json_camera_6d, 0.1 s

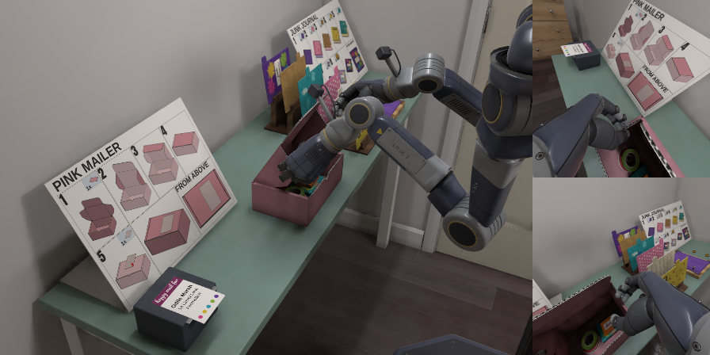R 186 -156 1317, -69 67 28, -17 -52 84, 31, tips 14 24 124, 24 69 125, 6 69 125, -10 40 66, -22 39 59. L 48 -23 1230, -33 24 92, 67 -63 40, 1, tips 15 -38 124, 24 -54 126, 6 -54 125, -10 -42 58, -22 -41 53. Base. Camera 815, -1 -83 -56
{"right": {"position": [0.186, -0.156, 1.317], "rotation": [-0.708, -0.529, -0.468, -0.169, -0.516, 0.840], "gripper": 0.031, "thumb": [0.014, 0.024, 0.124], "index": [0.024, 0.069, 0.125], "middle": [0.006, 0.069, 0.125], "ring": [-0.010, 0.040, 0.066], "little": [-0.022, 0.039, 0.059]}, "left": {"position": [0.048, -0.023, 1.230], "rotation": [-0.669, -0.742, -0.045, 0.668, -0.627, 0.401], "gripper": 0.001, "thumb": [0.015, -0.038, 0.124], "index": [0.024, -0.054, 0.126], "middle": [0.006, -0.054, 0.125], "ring": [-0.010, -0.042, 0.058], "little": [-0.022, -0.041, 0.053]}, "base": [0.000, 0.000, 0.000]}

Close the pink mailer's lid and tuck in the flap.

{"right": {"position": [0.187, -0.159, 1.300], "rotation": [-0.676, -0.438, -0.593, -0.284, -0.588, 0.757], "gripper": 0.031, "thumb": [0.015, 0.024, 0.124], "index": [0.024, 0.069, 0.125], "middle": [0.007, 0.069, 0.125], "ring": [-0.010, 0.040, 0.066], "little": [-0.021, 0.039, 0.059]}, "left": {"position": [0.048, -0.022, 1.233], "rotation": [-0.670, -0.741, -0.038, 0.671, -0.627, 0.396], "gripper": 0.000, "thumb": [0.015, -0.044, 0.123], "index": [0.023, -0.052, 0.125], "middle": [0.006, -0.051, 0.124], "ring": [-0.010, -0.042, 0.058], "little": [-0.021, -0.041, 0.052]}, "base": [0.000, 0.000, 0.000]}
